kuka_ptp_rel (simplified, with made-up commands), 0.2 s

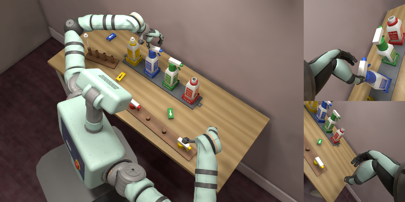R joints 78 101 -31 124 132 -87 48, 429 -257 307, 0 0 -100, 87 50 0, 40, tips 12 13 105, 20 65 106, 6 66 105. L joints 87 94 -58 110 109 -79 58, 538 324 245, 0 0 -100, -99 11 0, 45, tips 13 -10 105, 20 -68 105, 5 -68 105. Torso joints 179. Base. Camera -6 -550 1385, 27 44 -85, 86 -51 0

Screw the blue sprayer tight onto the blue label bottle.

R: GRIP(40.5)
L: PTP_REL {A1 -0.98, A2 0.05, A3 -0.38, A4 0.66, A5 -1.58, A6 1.02, A7 1.00}
L: GRIP(45.2)
